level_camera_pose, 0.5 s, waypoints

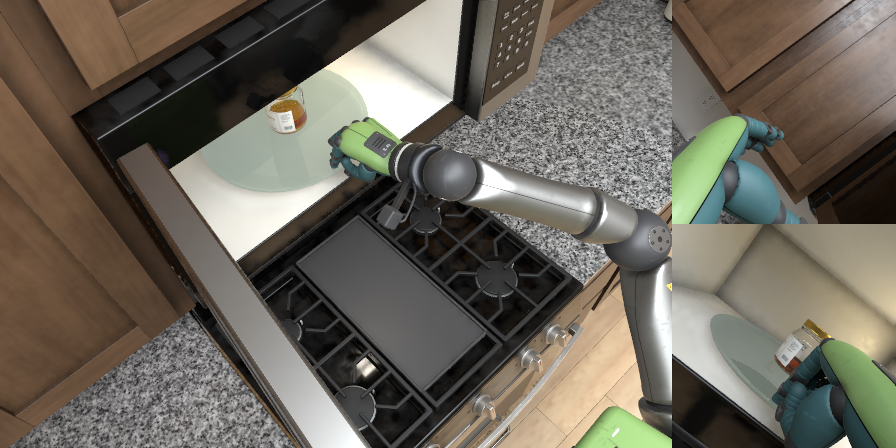R -67 754 620, -46 81 36, -64 -59 50, 0, tips 21 44 80, 17 49 125, 6 44 74, -10 40 66, -22 39 60. L -222 784 77, 0 -17 99, 99 15 2, 96, tips 15 12 123, 21 -106 124, 4 -106 125, -13 -107 122, -28 -104 102. Camera 1328, -8 83 55, 100 9 0
R483688405454581536436441550000t500500500i500500500m500500500r500500500l500500500 L445696269500483599599515502096t500500500i500500500m500500500r500500500l500500500

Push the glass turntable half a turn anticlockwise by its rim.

R480684403454581536435442549000t500501500i501495498
